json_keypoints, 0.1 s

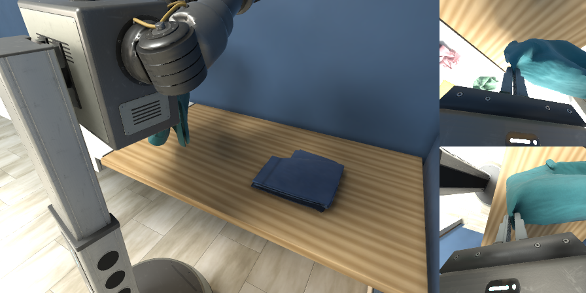R 283 96 1125, -9 10 -99, 69 72 1, 10. L 441 258 1126, -9 10 -99, -70 -72 0, 4. Base. Camera -231 -659 1460, 61 60 -53, 70 -72 -1
{"right": {"points": [293.7, 84.0, 1243.9, 272.5, 84.9, 1124.9, 293.5, 106.7, 1125.1]}, "left": {"points": [452.1, 246.5, 1245.1, 432.5, 249.3, 1126.1, 449.3, 266.6, 1126.2]}, "base": [0.0, 0.0, 0.000]}

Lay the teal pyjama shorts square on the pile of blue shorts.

{"right": {"points": [302.8, 84.1, 1241.9, 281.3, 85.9, 1123.1, 300.1, 105.4, 1123.0]}, "left": {"points": [461.5, 247.0, 1241.7, 441.1, 249.9, 1122.8, 457.8, 267.2, 1122.8]}, "base": [1.9, 0.0, -0.018]}
